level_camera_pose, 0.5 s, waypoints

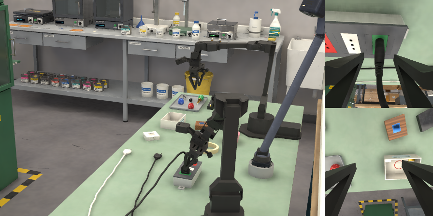R 188 660 2302, 0 100 2, -36 2 -93, 66. L 111 781 1633, -44 89 14, -32 -2 -95, 43. Camera 860, 1 32 95, 100 -2 0
R547665826500600502464502407066 L528695658456589514468498405043

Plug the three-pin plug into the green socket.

L535674657471595509470499405043
